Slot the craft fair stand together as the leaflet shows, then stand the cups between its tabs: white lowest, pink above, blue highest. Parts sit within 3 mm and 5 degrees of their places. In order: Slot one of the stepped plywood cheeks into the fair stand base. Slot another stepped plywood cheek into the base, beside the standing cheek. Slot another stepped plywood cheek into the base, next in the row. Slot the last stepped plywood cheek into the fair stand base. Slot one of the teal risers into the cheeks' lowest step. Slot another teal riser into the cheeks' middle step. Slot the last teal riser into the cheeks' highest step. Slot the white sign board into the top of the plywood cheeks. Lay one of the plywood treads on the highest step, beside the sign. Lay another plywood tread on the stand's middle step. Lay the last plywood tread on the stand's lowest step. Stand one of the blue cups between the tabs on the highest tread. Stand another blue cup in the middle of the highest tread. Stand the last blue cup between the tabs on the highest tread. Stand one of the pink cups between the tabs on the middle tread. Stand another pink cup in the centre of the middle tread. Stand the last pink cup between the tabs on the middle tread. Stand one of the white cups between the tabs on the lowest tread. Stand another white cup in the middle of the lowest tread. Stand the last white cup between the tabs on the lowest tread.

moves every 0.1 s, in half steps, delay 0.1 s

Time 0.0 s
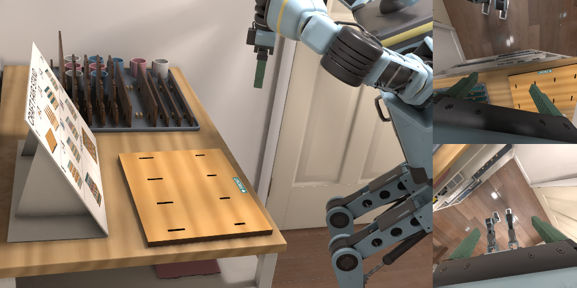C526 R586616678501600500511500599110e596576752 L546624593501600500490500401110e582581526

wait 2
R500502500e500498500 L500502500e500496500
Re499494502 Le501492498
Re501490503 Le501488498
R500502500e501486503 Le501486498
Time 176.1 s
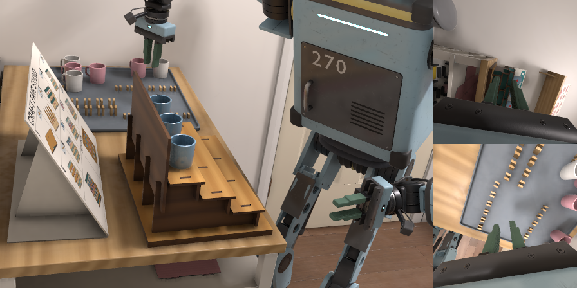C526 R474642647497600501419497559021e523560699 L588663510410500456500400500024e679624481

R483522601502490501500e546496516
R483522601500492500500e539504515
R482522603500492500500e532504512
R483522601500490500500e525506508
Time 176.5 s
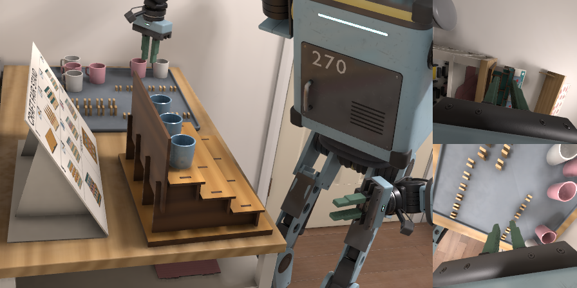C526 R470647669497600501416497553021e532559702 L588662510410500456500400500024e679624481

R483524601502490501500e519510507
R483522601502490501500e513516506
R483522601500490500500
R483524597500490500500
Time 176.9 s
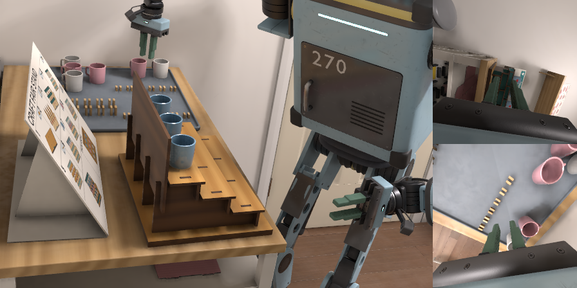C526 R466652691497600500412497547021e535563703 L588663510410500456500400500024e679624481

R486524573502492501500
R492524547
R496514522
R499504506
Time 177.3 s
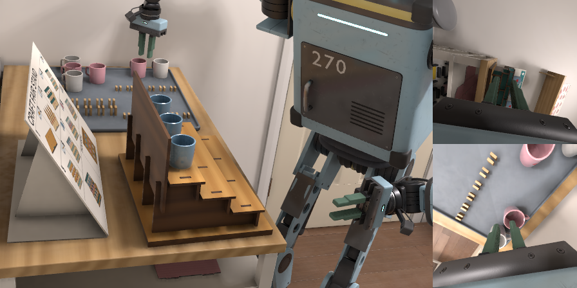C526 R464657702497600500410497544021e534566704 L588663510410500456500400500024e679624481

hold
hold
R500520500
R503540499
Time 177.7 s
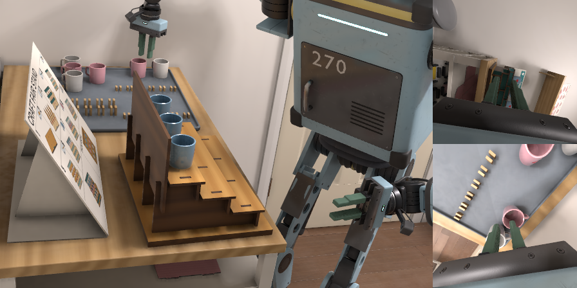C526 R464658702496600501410496544021e533567704 L588663510410500456500400500024e679624481

R503548499
R500542500
R500524500
R500508500
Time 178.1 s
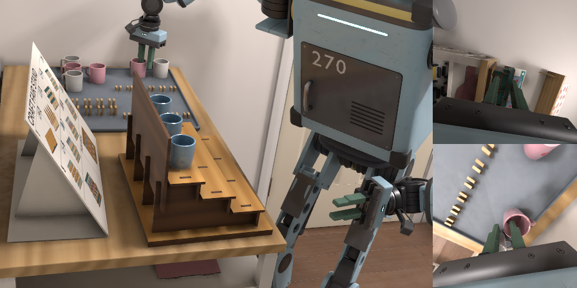C526 R464667702497600501410497544021e531570703 L588663510410500456500400500024e679624481

hold
hold
R500500500500498500478
hold
hold
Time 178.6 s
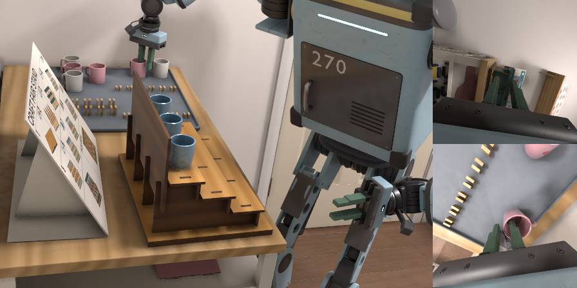C526 R464667702496600501410496543006e531570703 L588663510410500456500400500024e679624481

hold
hold
hold
R500476500e510496503
R500450500
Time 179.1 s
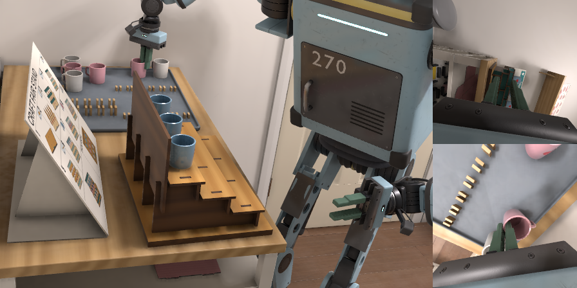C526 R464666702497600501410497543004e532570703 L588663510410500456500400500024e679624481

R502422496500502500500
R503406490
R505406471498502499500
R508418448498504499500
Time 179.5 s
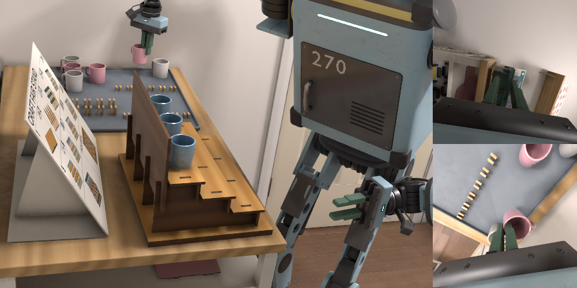C526 R464649701496600501410496544004e537561704 L588663510410500456500400500024e679624481

R511442425500506500500e513470497
R515462407500508500500e504478496
R518476397500508500500e492482494
R516482396500508500500
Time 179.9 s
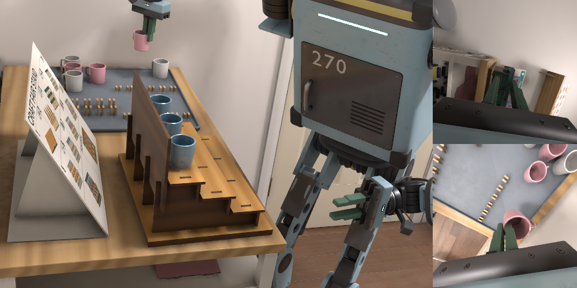C526 R467637683497600501412496548004e538555703 L588663510410500456500400500024e679624481

R516482396498508499500
R516484396498508499500
R517482394498508499500
R517482394500508500500e457502487
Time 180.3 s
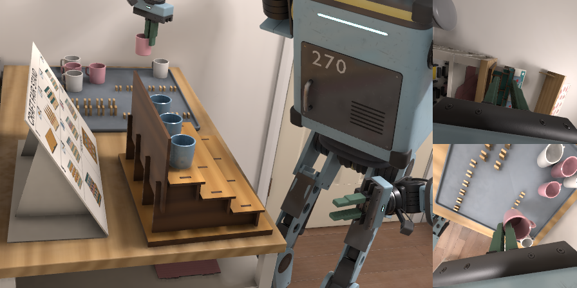C526 R471633661497600502416496553004e532553700 L588663510410500456500400500024e679624481

R519482395500508500500e452508485
R517482394497508501500e445512481
R518482397498508499500e436516477
R518482397498508499500
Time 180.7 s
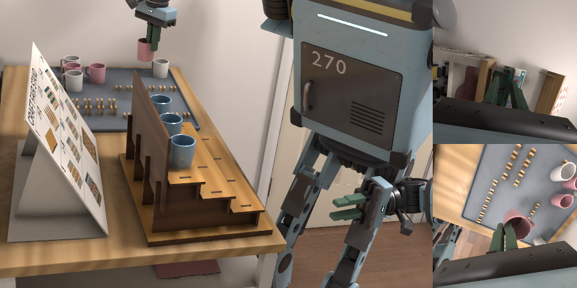C526 R475629639497600502419496558004e519555696 L588663510410500456500400500024e679624481

R519484395498508499500
R520482394500508500500
R522482397500508500500
R524482398498510499500
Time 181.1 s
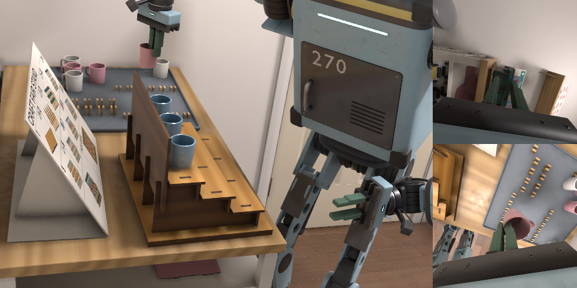C526 R479625616497600503422496563004e501562686 L588663510410500456500400500024e679624481

R528482400498510499500
R530482399500508500500
R533482398501508498500
R537482400501508498500
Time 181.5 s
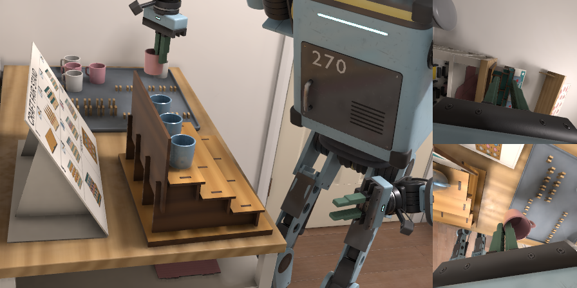C526 R485621595497600503427496568004e483578666 L588663510410500456500400500024e679624481

R540482402500508500500e445556372
R544482403500508500500e458532374
R543482405498508499500e471506380
R544482403498508499500e479484382
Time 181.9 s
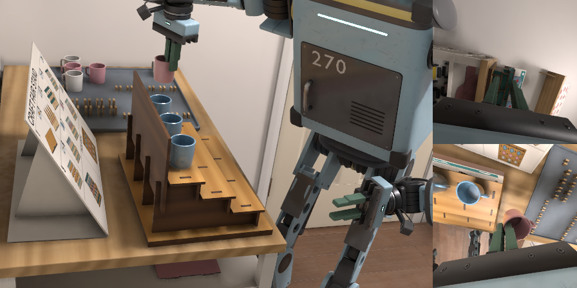C526 R494617574498600504431496572004e473586638 L588663510410500456500400500024e679624481

R543482405500508500500e486466390
R543480405500508500500e495452394
R543482405500508500500e504442399
R543482405500508500500e511450403
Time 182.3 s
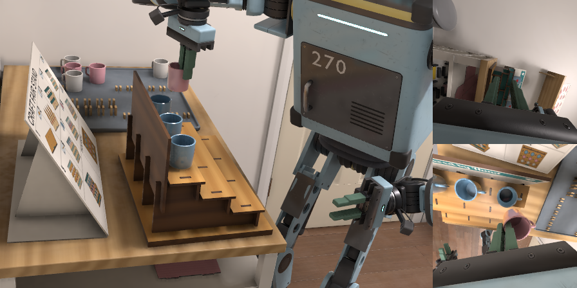C526 R503613553498600504436496577004e472576615 L588663510410500456500400500024e679624481

R543482405498506499500e520456403
R543482405498506499500e527458406
R543482405499508502500e534468405
R542488407500508500500e539482408
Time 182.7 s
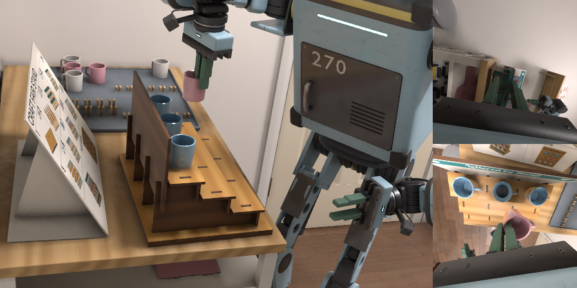C526 R512610532498600504440495580004e478567593 L588663510410500456500400500024e679625481

R542504407498508499500
R540524411498508499500
R534554428500506500500
R523578449500504500500
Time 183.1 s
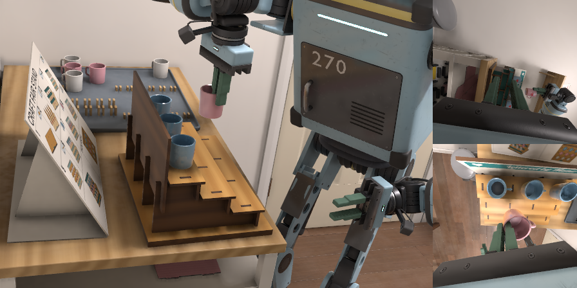C526 R521612512499600505445495584004e487569576 L588663510410500456500400500024e679624481

R513596470
R504600488e504548493
R499586497e499538502
R499562502
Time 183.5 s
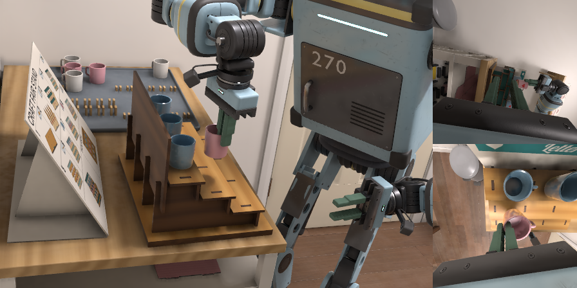C526 R523632507499600505446495584004e489579572 L588663510410500456500400500024e679624481

R499532502
R499512502
hold
hold
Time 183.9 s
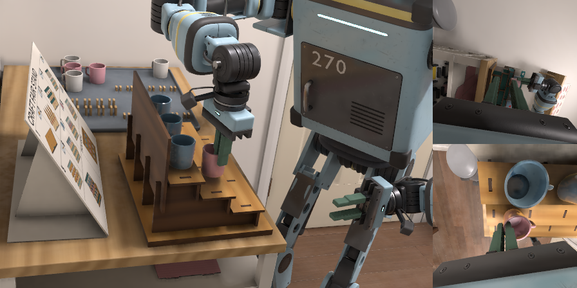C526 R523638507499600505446496584004e489581573 L588663510410500456500400500024e679624481

R500508500499496502500
R501518503497492501500
R501520503498492499500
R500516500
hold
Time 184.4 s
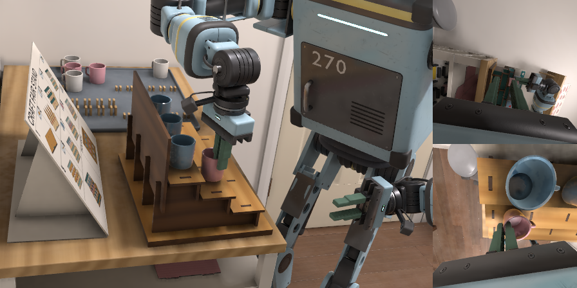C526 R523642507499600503443497582004e489583573 L588663510410500456500400500024e679624481

hold
hold
R500502500500498500517
hold
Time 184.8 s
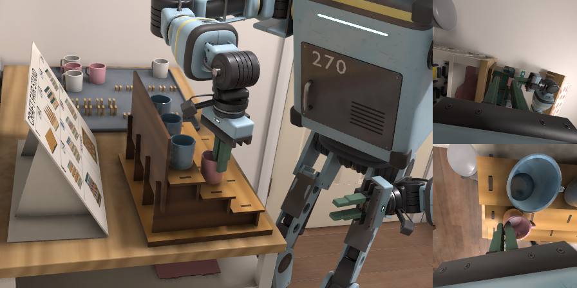C526 R523642507499600504442496582005e489583573 L588663510410500456500400500024e679624481

R500500500500500500500
hold
R500486500
R500464500
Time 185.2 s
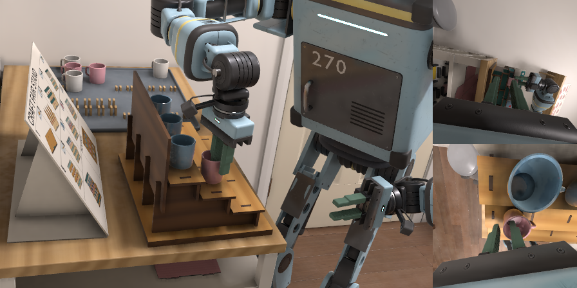C526 R523642507499600504442496581021e489583573 L588663510410500456500400500024e679624481

R496446513500498500500
R489442539500494500500
R479458568500490500500
R471488589500488500500e455488576
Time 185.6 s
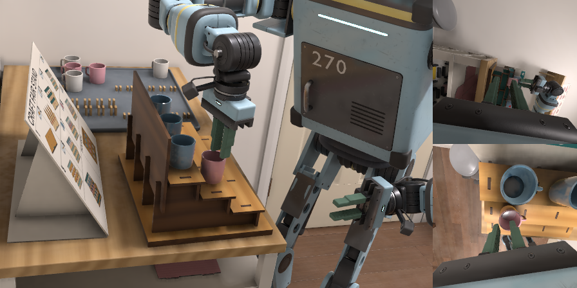C526 R522631513498600503440497580021e484578580 L588663510410500456500400500024e679624481

R468510600500486500500
R469516603500486500500
R469516603502486501500
R469514603502484501500
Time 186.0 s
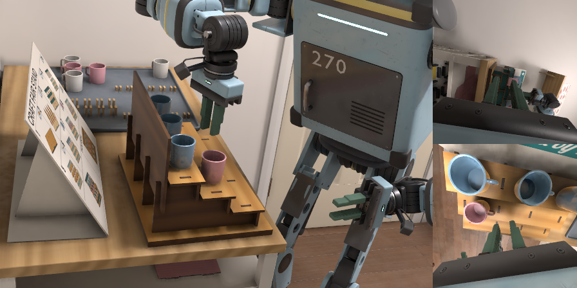C526 R515633534498600502432497573021e475579601 L588663510410500456500400500024e679624481

R470514601501484498500
R469516603501486498500
R465516601502486501500e494498615
R462514599502486501500e504494618
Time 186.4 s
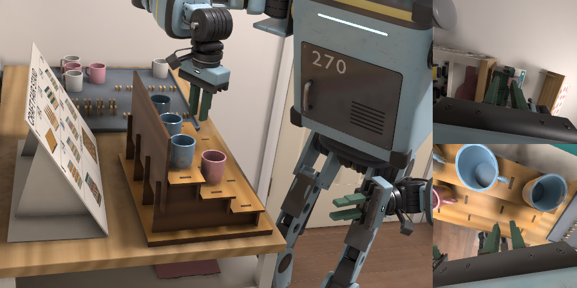C526 R509636557498600502424497565021e472580625 L588663510410500456500400500024e679624481

R458512597502486501500
R456516597502486501500
R452516597500484500500
R448514595500484500500
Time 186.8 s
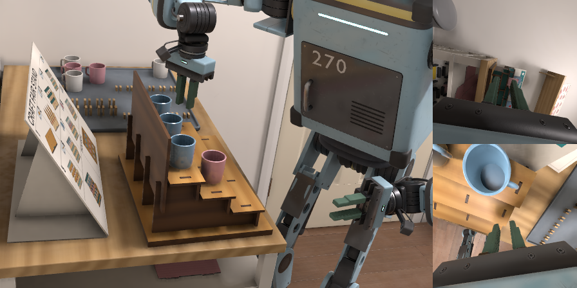C526 R500639578497600502417497556021e477579653 L588663510410500456500400500024e679624481

R446512594502486501500
R443514592502486501500
R441514591502486501500
R440514593502486501500e565492584
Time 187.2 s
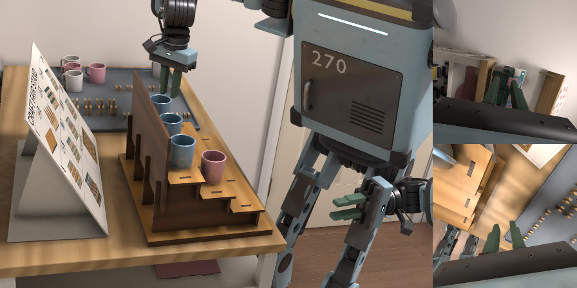C526 R488642598497600501412497546021e490577675 L588663510410500456500400500024e679624481

R442512594500486500500
R443512592500486500500
R443514592502486501500
R444514590501484503500e552494539
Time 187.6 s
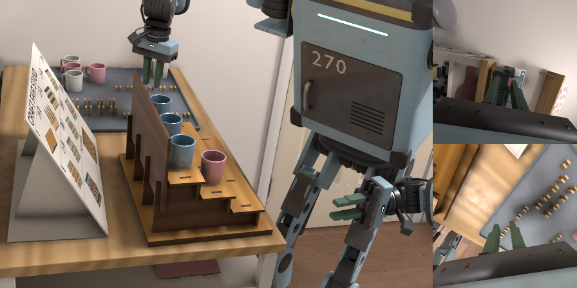C526 R475645618497600501407497537021e503574689 L588663510410500456500400500024e679624481

R444514590502484501500e546498534
R443512592500486500500e538496526
R443512592500486500500e532494521
R444514590502486501500e524498514
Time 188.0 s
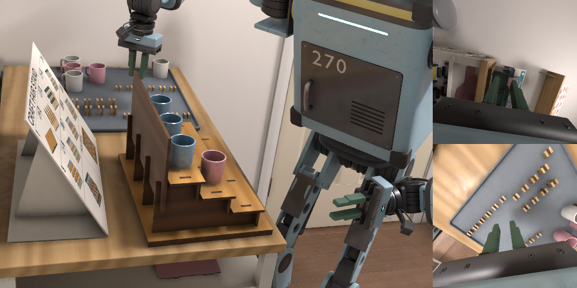C526 R463648637497600500404497527021e512574695 L588663510410500456500400500024e679624481

R445514589502486501500e514500507
R444512590500486500500e507500504
R444512590499486502500e502502501
R443514592501484503500e496504498
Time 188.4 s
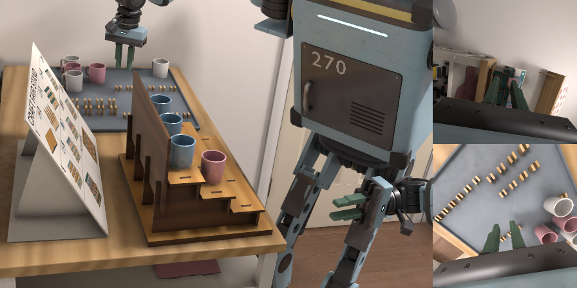C526 R451651657497600499401497516021e514574696 L588663510410500456500400500024e679625481

R444514590502484501500e487510494
R443512588500486500500e483512489
R451516576502488501500
R465520556502490501500
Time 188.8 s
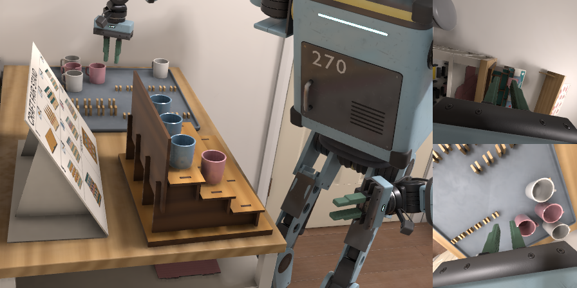C526 R438654677497600499400497506021e510576694 L588663510410500456499400500024e679625481

R480514530
R493508510
R499502502
hold
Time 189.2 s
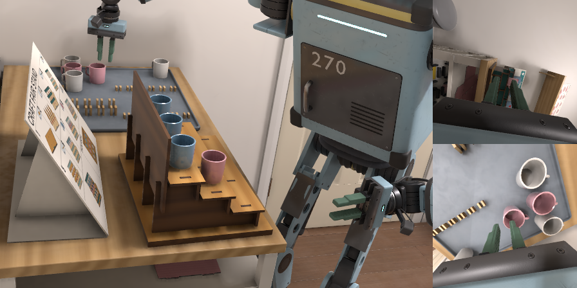C526 R434657682497600499400497502021e508577693 L588663510410500456500400500024e679625481

hold
R500520500500502500500
R499540502500504500500
R497548501
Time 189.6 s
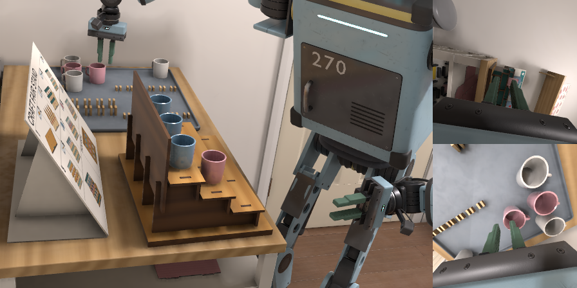C526 R435661682497600499400497504021e507577692 L588663510410500456500400500024e679625481

R498542499
R500526500
hold
hold
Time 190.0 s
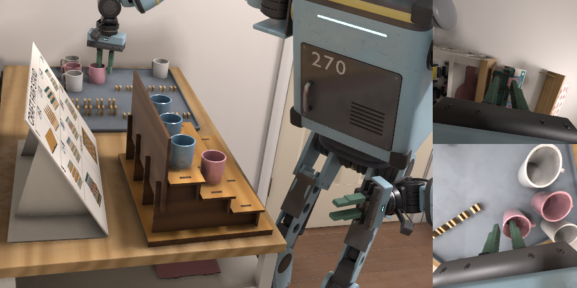C526 R434667682497600499400497504021e505578690 L588663510410500456500400500024e679625481

R501500498500500500478
hold
R500500500
hold
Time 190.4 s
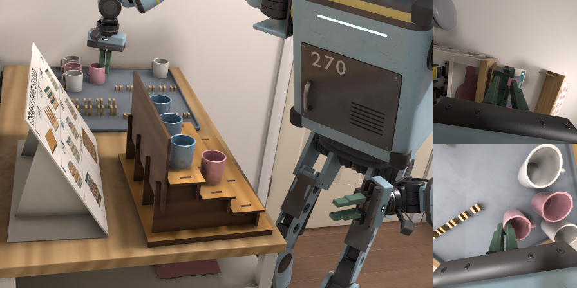C526 R434667682497600499400497504005e505578690 L588663510410500456500400500024e679625481

hold
hold
R500476500
R504452497500502500500
R520434487500504500500e535488524
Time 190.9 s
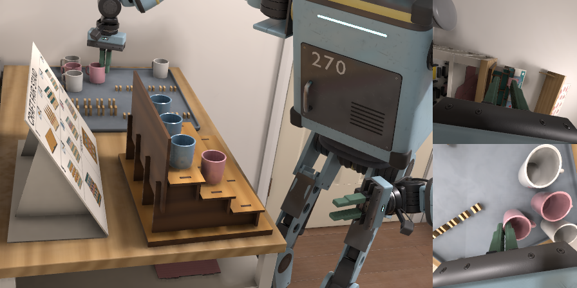C526 R434663682497600499400497504004e507577692 L588663510410500456500400500024e679625481

R538428474500506500500e549484531
R559446458500510500500e555480532
R575470444500512500500e553482529
R581482437500512500500e550484525
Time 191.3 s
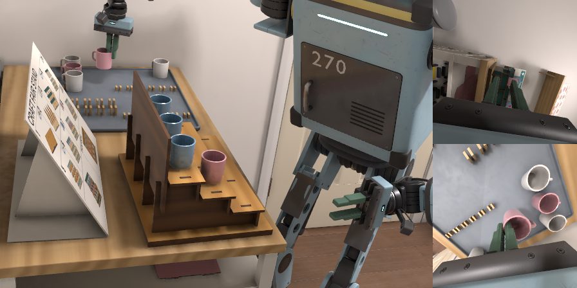C526 R444651675496600500401496510004e518573698 L588663510410500456500400500024e679624481

R581482436498514499500e544484520
R579482432498516499500e534486513
R573482425498516499500e523490507
R565480419498514499500e508494502
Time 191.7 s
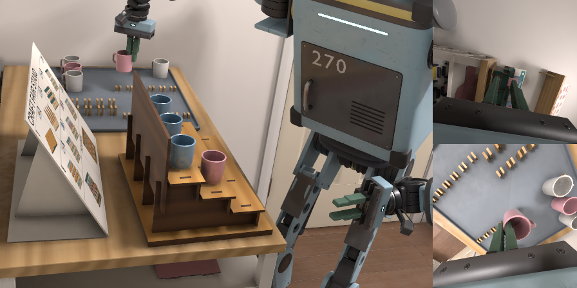C526 R462647661496600501402496521004e526570701 L588663510410500456500400500024e679625481

R559480413499516497500e492496498
R552480410499516497500e477500493
R546478404498516499500e460504482
R541478400500518500500e446508478
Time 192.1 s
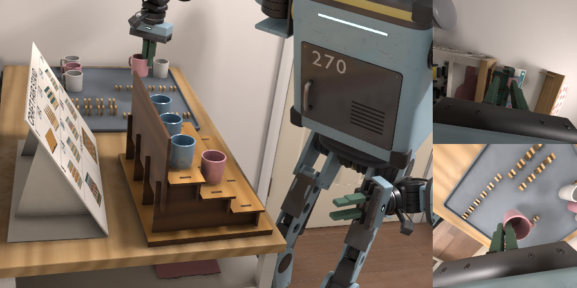C526 R474642642496600501405496532004e521570700 L588663510410500456500400500024e679624481

R538478403500518500500e436512468
R536478402498516499500e430514461
R537478400498516499500
R537476400498518499500
